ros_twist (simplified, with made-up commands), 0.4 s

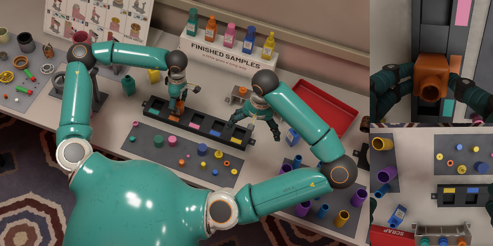R 370 -237 250, 0 0 -100, 0 100 0, 126, tips 0 -75 146, 12 74 147, -12 74 147. L 498 57 72, 1 -1 -100, -100 2 -1, 33, tips 0 25 145, 12 -25 146, -12 -25 146. Base. Camera -470 -301 1520, 52 18 -84, 35 -94 2

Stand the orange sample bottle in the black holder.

right_twist: {linear: {x: 0.083, y: -0.061, z: -0.049}, angular: {x: 0.00, y: 0.00, z: 0.31}}
right_gripper: {position: 0.105}
right_thumb: {thumb_x: 0.000, thumb_y: 0.036, thumb_z: 0.000}
right_index: {index_x: 0.000, index_y: -0.037, index_z: 0.000}
right_middle: {middle_x: 0.000, middle_y: -0.037, middle_z: 0.000}
left_twist: {linear: {x: 0.000, y: 0.000, z: 0.003}, angular: {x: 0.00, y: 0.00, z: 0.00}}
left_gripper: {position: 0.036}
left_thumb: {thumb_x: 0.000, thumb_y: 0.045, thumb_z: 0.013}
left_index: {index_x: 0.000, index_y: -0.039, index_z: 0.010}
left_middle: {middle_x: 0.000, middle_y: -0.037, middle_z: 0.009}
cmd_vel: {linear: {x: 0.000, y: 0.000}, angular: {z: 0.000}}
